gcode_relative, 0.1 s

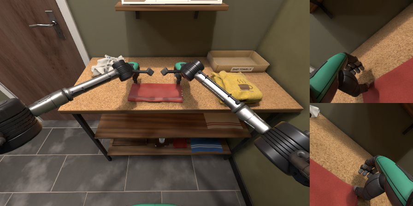R 722 -120 839, 31 1 -95, 95 4 31, 35, tips 15 21 124, 21 71 125, 4 72 125, -12 73 121, -28 75 110. L 728 99 838, 32 -1 -95, -95 5 -32, 35, tips 15 -22 125, 21 -72 125, 4 -72 125, -12 -73 122, -28 -75 109. Base. Head 0 38. Camera 158 0 1257, 68 0 -74, 0 -100 0

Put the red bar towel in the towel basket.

T1 G91 G1 X-4.7 Y0.1 Z9.0 A0.1 B-0.2 C0.2 S35.8
T2 G91 G1 X-3.5 Y2.5 Z9.8
